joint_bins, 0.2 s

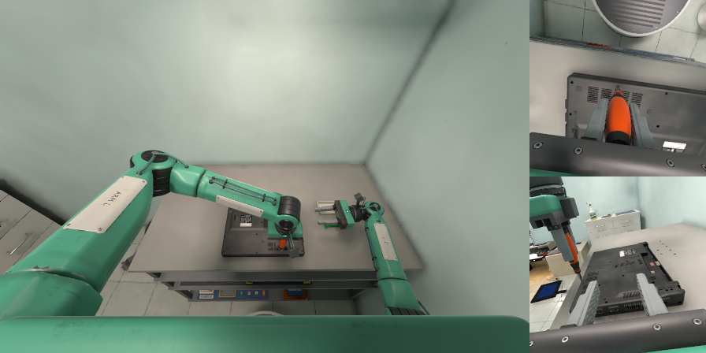R joints 10 18 5 79 -81 99 -90, 525 -229 118, -1 99 -12, 100 1 0, 50. L joints 78 8 -108 105 72 -74 100, 411 -67 121, 0 0 -100, 3 100 0, 26. Torso joints 767. Base. Head 0 46. Camera 135 -1 760, 69 0 -72, 0 -100 0

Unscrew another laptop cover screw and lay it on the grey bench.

128 128 128 128 128 128 128 116 117 130 139 127 121 116 215 0 128 128 128 128 128 128
